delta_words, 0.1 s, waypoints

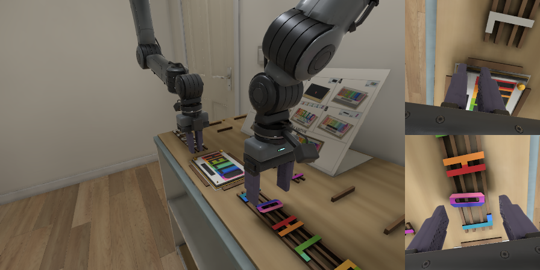R 118 276 338, 0 100 0, -90 0 -43, 74. L -47 293 600, 0 100 0, 90 0 43, 19. Base. Camera 348, -3 38 92, 100 8 0

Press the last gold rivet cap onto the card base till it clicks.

R away 1 tipaway 0 L right 9 up 1 away 25 tipaway 0 open 15 B500500500
